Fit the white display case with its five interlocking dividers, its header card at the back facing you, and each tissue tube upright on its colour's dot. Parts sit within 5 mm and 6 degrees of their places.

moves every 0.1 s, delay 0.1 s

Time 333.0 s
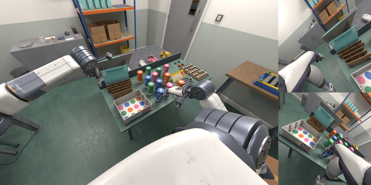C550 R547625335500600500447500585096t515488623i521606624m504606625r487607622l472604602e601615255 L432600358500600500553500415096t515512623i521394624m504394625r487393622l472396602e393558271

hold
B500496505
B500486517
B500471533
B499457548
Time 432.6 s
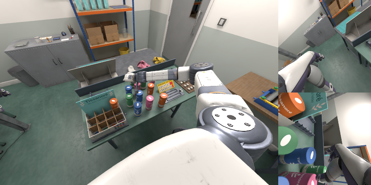C550 R477642404501581559403487520050t515502624i515591625m506543574r490540566l479539559e570574341 L324600318500600500553500415096t515512623i521394624m504394625r487393622l472396602e362559219

R505502554e472484512
R505500548e471481511
R504500538e470481510
R503499525501500501500e478486507
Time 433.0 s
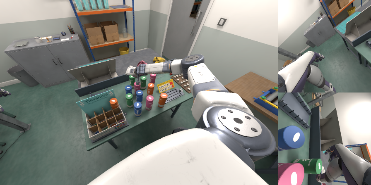C550 R479642423501581559403487520050t515502624i515591625m506543574r490540566l479539559e558567345 L324600318500600500553500415096t515512623i521394624m504394625r487393622l472396602e362559218

R501498513
hold
R500500501
hold
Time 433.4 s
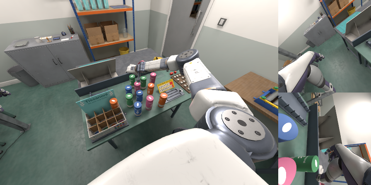C550 R479641427500581559403485519050t515502624i515591625m506543574r490540566l479539559e555564347 L324600318500600500553500415096t515512623i521394624m504394625r487393622l472396602e362559219

hold
R500500500
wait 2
R500511499
R500522498500501499500
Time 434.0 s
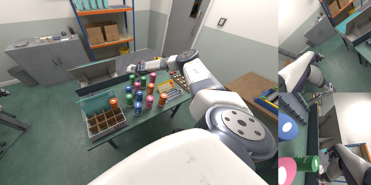C550 R479642427500581559403485519050t515502624i515591625m506543574r490540566l479539559e555565347 L324600318500600500553500415096t515512623i521394624m504394625r487393622l472396602e362559219

R500529498
R500524500500500500500
R500515500
hold
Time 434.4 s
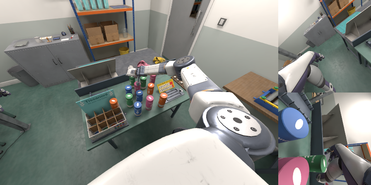C550 R479652426501581559403486520050t515502624i515591625m506543574r490540566l479539559e553573345 L324600318500600500553500415096t515512623i521394624m504394625r487393622l472396602e362559218

hold
Rt500506500i500494500
R500501500t500512500i500488500
Rt500512500i500488500
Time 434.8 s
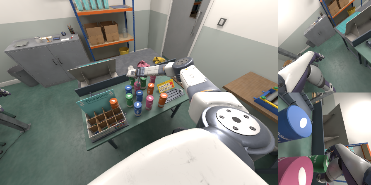C550 R480652426500581559403486520045t515505624i515588626m506543574r490540566l479539559e553573346 L324600318500600500553500415096t515512623i521394624m504394625r487393622l472396602e362559219

Rt500502500i500498500
Rt500505500i500495500m500500498r500500498l500500499
Rt500510499i500491499m500500497r500500497l500500497
Rt500511499i500490499m500500497r500500497
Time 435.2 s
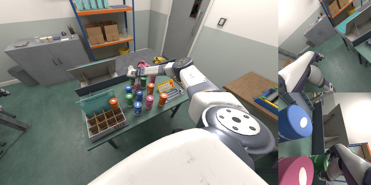C550 R480652426500581559403486520036t515511624i515581626m506543573r490540565l479539559e553573345 L324600318500600500553500415096t515512623i521394624m504394625r487393622l472396602e362559219

Rt501513499i501488499m500500497r500500497l501501497
Ri501488499m500500497r500500497
Rm500500497r500500497l501501498
Rm500500497r500500497l500500498
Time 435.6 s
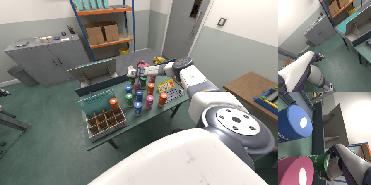C550 R479652426500581559403486520034t515513624i515580625m506544569r490540561l479540555e553573345 L324600318500600500553500415096t515512623i521394624m504394625r487393622l472396602e362559219

hold
Rm500500497r500501497l500500498
hold
R500493499m500500497l500501498
R499481497
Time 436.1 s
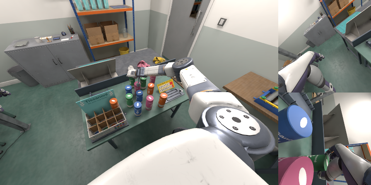C550 R480652426501581559403486520034t515513625i515580625m506544564r490541557l479541552e553573345 L324600318500600500553500415096t515512623i521394624m504394625r487393622l472396602e362559218

R499464494m500501498r500501499l500501499
R498452492
R498444490
R498443490t499513499m500501500r499501499
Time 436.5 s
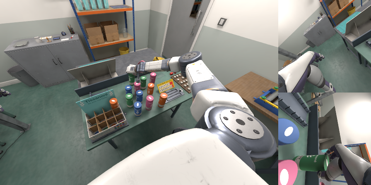C550 R479635423500580559403486520035t515513625i515580625m506545563r490542556l478541551e560562346 L324600318500600500553500415096t515512623i521394624m504394625r487393622l472396602e362559218

R497444487
R496447481
R493455470e518477494
R491467459e517487494
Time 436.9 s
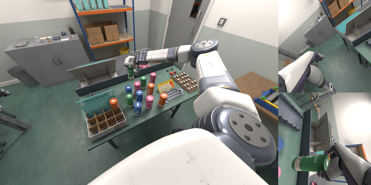C550 R477614416500581559403486520035t514513625i515580625m506545563r490542556l478542551e567550344 L324600318500600500553500415096t515512623i521394624m504394625r487393622l472396602e362559218

R489481450
R488491446
R487497445t501512499r500501500
R487500444
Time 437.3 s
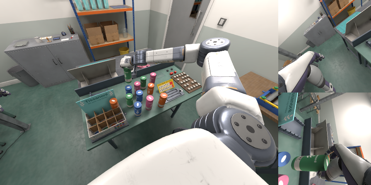C550 R472608395500580559403486520035t514513625i515580625m506545563r490542556l478542551e573551342 L324600318500600500553500415096t515512623i521394624m504394625r487393622l472396602e362559219

R487501444
R487500443
R484500445e487502505
R480501446e476501508
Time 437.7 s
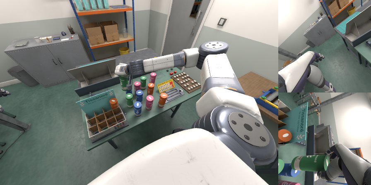C550 R467608373500581559403486520035t515513625i515580625m506545563r490543556l478542551e571553343 L324599318500600500553500415096t515512623i521394624m504394625r487393622l472396602e362559219

R473500450e467501511
R466500454e456503512
R460500459e448504511
R456501463e442503508
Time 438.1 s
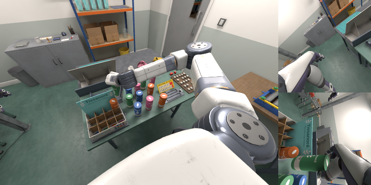C550 R454609354500581559403486520035t515513625i515580625m506545563r490543556l478542551e555555347 L324601318500600500553500415096t515512623i521394624m504394625r487393622l472396602e362560219

R454502467e438502504
R453506470
R459518478
R471535490
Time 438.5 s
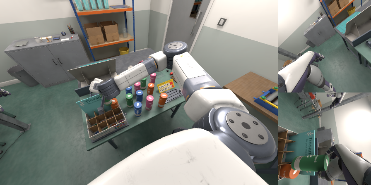C550 R436612342501581559403486520035t515513625i515580625m506545563r490543556l478542551e532558348 L324600318500600500553500415096t515512623i521394624m504394625r487393622l472396602e362559219

R484543501e482524496
R494538507
R499526508
R501513504
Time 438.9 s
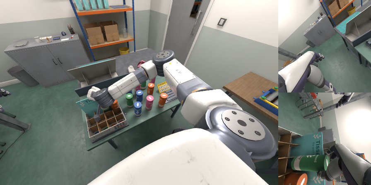C550 R432627343501581559403486520035t515513625i515580625m506545563r490543556l478542551e527566346 L324600318500600500553500415096t515512623i521394624m504394625r487393622l472396602e362559218

hold
R500500499
hold
hold
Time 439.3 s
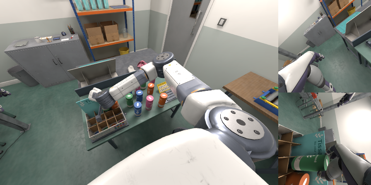C550 R432628344500581559403486520035t515513625i515580625m506545563r490543556l478542551e527567346 L324600318500600500553500415096t515512623i521394624m504394625r487393622l472396602e362559219

hold
R501505502500500499500
R501511503499500499500
R501516502499500499500
R500515501
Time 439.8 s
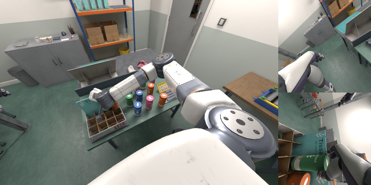C550 R432630345501581558403487520035t515513625i515580625m506545563r490543556l478542551e527569346 L324600318500600500553500415096t515512623i521394624m504394625r487393622l472396602e362559219

R500511500
hold
hold
hold
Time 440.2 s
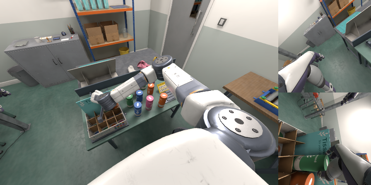C550 R432634345501581558403487520035t515513625i515580625m506545563r490543556l478542551e527571346 L324600318500600500553500415096t515512623i521394624m504394625r487393622l472396602e362559218

R500512500
R500526499e497513497
R501536498e495518495
R501535499
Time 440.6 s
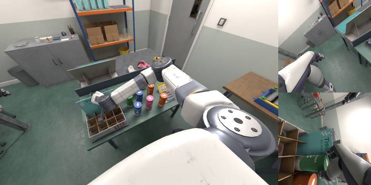C550 R432640344501581558403487520035t515513625i515580625m506545563r490543556l478542551e526575344 L324600318500600500553500415096t515512623i521394624m504394625r487393622l472396602e362559219

R501529499
R500522499
R500512500
R500505500t501509499i501491499
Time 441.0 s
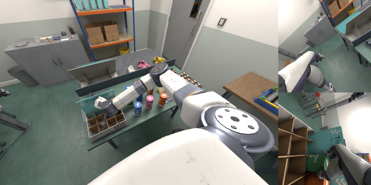C550 R432652344502581558403487520035t515513625i515580625m506545563r490543556l478542551e525581343 L324600318500600500553500415096t515512623i521394624m504394625r487393622l472396602e362559219

Rt501503500i501497500
Rt500499500i500501500
R500500500t500497500i500503500
Rt501495500i500505500
Rt501495500i500505500m500499505r500498503l500499501
Rt501497500i500503500m500498507r500498506l501498505
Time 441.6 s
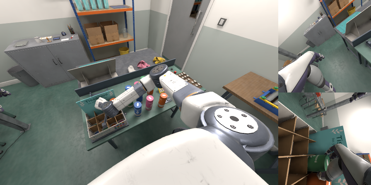C550 R432652344501581558403487520041t515509625i515585625m506545563r490543556l478542551e525581343 L324600318500600500553500415096t515512623i521394624m504394625r487393622l472396602e362559218

Rt500499500m500498507r500498506l500499504
R500494500m500500506r500500502l500499503
R501482499t500501500m500500504r500500502l500500502
R511475501t500496500i500505500m500500503r500500502e511482507
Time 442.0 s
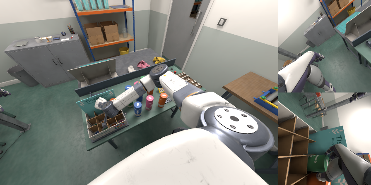C550 R432650344501581558403487520043t515507625i515587625m506543572r490541562l478540556e526580343 L324600318500600500553500415096t515512623i521394624m504394625r487393622l472396602e362559218

R527478507l501500502e527482509
R542486513r500500502e542484509
R550493516r500500502l500500502e551488506
R552495518l500500502e554489502
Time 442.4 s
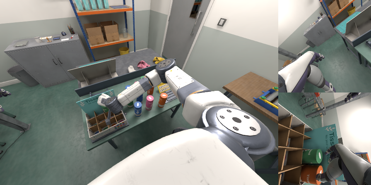C550 R444643347501581558403487520049t515503625i515591625m506543574r490541564l479539558e540573346 L324600318500600500553500415096t515512623i521394624m504394625r487393622l472396602e362559219

R552497519e556490498
R549498524500500500500e555488495
R543498531e550486493
R534498540e540487492
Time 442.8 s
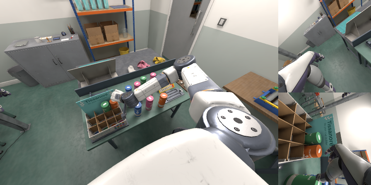C550 R464641356501581559403487520049t515503625i515591625m506543574r490541566l478539560e562568345 L324600318500600500553500415096t515512623i521394624m504394625r487393622l472396602e362559219

R523500548e526489494
R512501552500500501500e513491497
R505502554e501491501
R502501549e496494502
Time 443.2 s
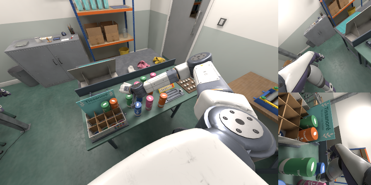C550 R472641375500581558403486520049t515503625i515591625m506543574r490541566l478539560e568564343 L324600318500600500553500415096t515512623i521394624m504394625r487393622l472396602e361559219

R500500539501500500500e495497502
R501500525e497499501
R501500512
R500500503
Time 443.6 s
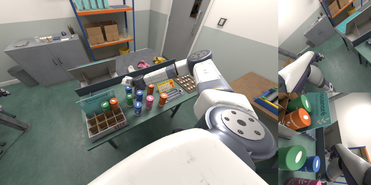C550 R473642389500581559403486520049t515503625i515591625m506543574r490541566l478539560e567563344 L324600318500600500553500415096t515512623i521394624m504394625r487393622l472396602e362559218

hold
hold
hold
R499511499
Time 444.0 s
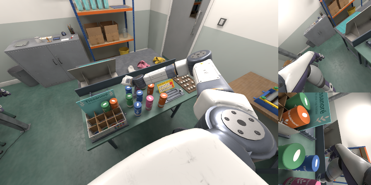C550 R473642389500581559403486520049t515503625i515591625m506543574r490541566l478539560e567563344 L324600318500600500553500415096t515512623i521394624m504394625r487393622l472396602e362559219

R499522499
R499528499
R499525500
R500516500
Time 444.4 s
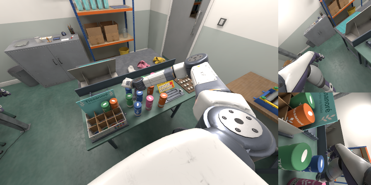C550 R473650389500581559403486520049t515503625i515591625m506543574r490541566l478539560e565570343 L324600318500600500553500415096t515512623i521394624m504394625r487393622l472396602e362559219

hold
hold
Rt500504500i500494500
Rt500511500i500488500
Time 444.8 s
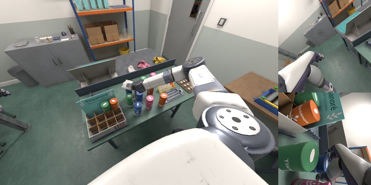C550 R473652389500581559403486520049t515503625i515591625m506543574r490541566l478539560e565571343 L324600318500600500553500415096t515512623i521394624m504394625r487393622l472396602e362559219

R500501501i500488500
Rt500509500i500495500
Rt500499500
Rt501503500i501494500m500500499r500500499l501500499
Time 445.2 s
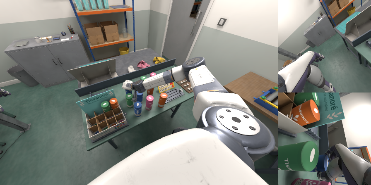C550 R473653389500581559403486520036t515511625i515582625m506543574r490541566l478539560e565571343 L324600318500600500553500415096t515512623i521394624m504394625r487393622l472396602e362559219

Rt501507499i501489499m500500497r500500497l501500497
Rt501511499i501489499
Rt500513499i501488499m500500497r500500497l501500497
Rm500500497r500500497
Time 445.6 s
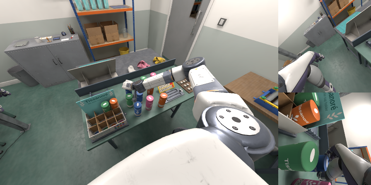C550 R473653389500581559403486520035t515511624i515579625m506543571r490541563l479540557e565571343 L324600318500600500553500415096t515512623i521394624m504394625r487393622l472396602e362559219

Ri501488499m500500497l500500498
Rt501513499m500500497r500500497l500500498
hold
Rm500500497r500501497l500501498
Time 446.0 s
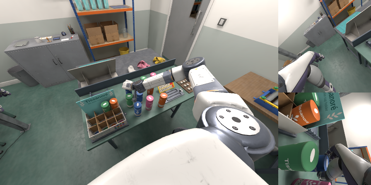C550 R473653389500581559403486520035t515511625i515579626m506543567r490540559l479540554e565571343 L324600318500600500553500415096t515512623i521394624m504394625r487393622l472396602e362559219

hold
hold
R500486500m500501498r500501498l500501498
R500470500e506477502
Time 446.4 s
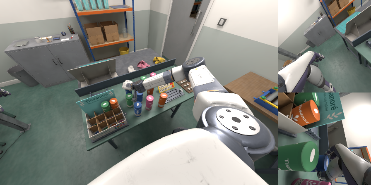C550 R473651389500581559403486520035t515511625i515579626m506544564r490541557l478541552e565571343 L324600318500600500553500415096t515512623i521394624m504394625r487393622l472396602e362559218

R500453500e509466502
R500445500m500501499r499501499e509462501
R500439500e511460499 Le500501500
R500438500e509459497
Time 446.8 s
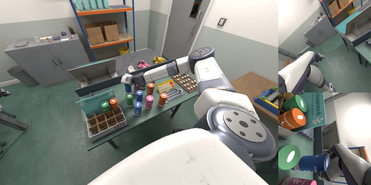C550 R473630389500580559403486520036t515511625i515579626m506545563r490542556l478541551e569556344 L324600318500600500553500415096t515512623i521394624m504394625r487393622l472396602e362559219

R500439500
R499442497
R494456481
R488472463e498485498
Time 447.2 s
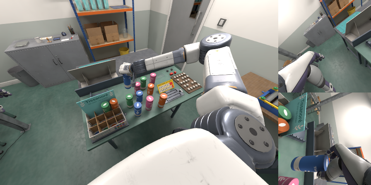C550 R472610386500581559403486520036t515511625i515579626m506545563r490542556l478541551e572544342 L324601318500600500553500415096t515512623i521394624m504394625r487393622l472396602e362560218

R483487449e490492502
R479495445e482497506
R473499447e471499510
R467501450e457497511
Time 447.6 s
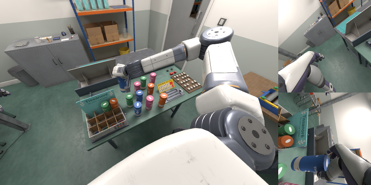C550 R464605366500581559403486520036t515511625i515579626m506545563r490542556l478541551e565542344 L324600318500600500553500415096t515512623i521394624m504394625r487393622l472396602e362560219

R460501456e448497511
R454500460e440497508
R450500464e438499505
R449500466e437500500
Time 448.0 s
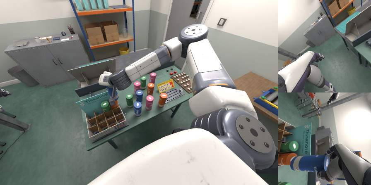C550 R447605349501581559403486520036t515511625i515579626m506545563r490542556l478541551e542541347 L324600318500600500553500415096t515512623i521394624m504394625r487393622l472396602e362560219

R449499467e437501495
R450501467e438501490
R450508470e440508487
R454518475e447515486
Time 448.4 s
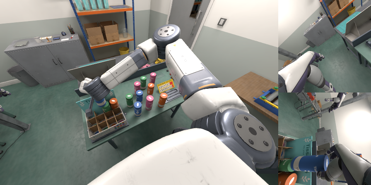C550 R426606337501581559403486520036t515511625i515579626m506545563r490542556l478541551e517542344 L324600318500600500553500415096t515512623i521394624m504394625r487393622l472396602e362559219

R468535488e465526491
R482547501e480532495
R495547509e491530498
R500536509
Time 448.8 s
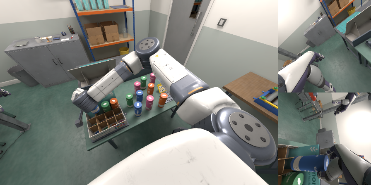C550 R417622335501581559403486520036t515511625i515579626m506545563r490542556l478541551e507553341 L324600318500600500553500415096t515512623i521394624m504394625r487393622l472396602e362560219

R501520505
R500509501
hold
hold
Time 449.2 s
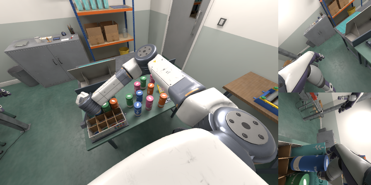C550 R417628336500581559403486520036t515511625i515579626m506545563r490542556l478541551e506557341 L324600318500600500553500415096t515512623i521394624m504394625r487393622l472396602e362560219

hold
hold
R502505503499500500500
R503510505
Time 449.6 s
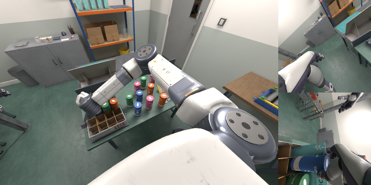C550 R417628336500581559403486520036t515511625i515579626m506545563r490542556l478541551e507557341 L324600318500600500553500415096t515512623i521394624m504394625r487393622l472396602e362560218

R503515505
R501516503
R500511501
R500505500
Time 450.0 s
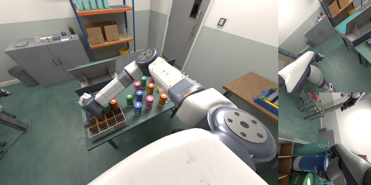C550 R418634338501581558403486520036t515511625i515579626m506545563r490542556l478541551e507561341 L324600318500600500553500415096t515512623i521394624m504394625r487393622l472396602e362560218

hold
hold
hold
R500512499
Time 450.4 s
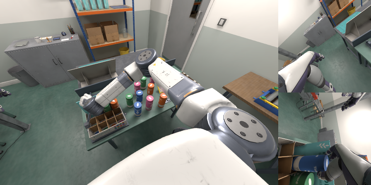C550 R418634338500581558403486520036t515511625i515579626m506545563r490542556l478541551e507561341 L324600318500600500553500415096t515512623i521394624m504394625r487393622l472396602e362560219

R500525499e502526498
R501536498
R501535499
R501530499
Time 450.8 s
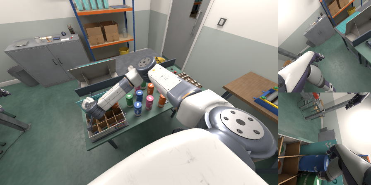C550 R418646337501581558403486520036t515511625i515579626m506545563r490542556l478541551e507571339 L324600318500600500553500415096t515512623i521394624m504394625r487393622l472396602e362560218

R500522499
R499512499
R500505500t500509499i501491499
Rt500503500i500497500
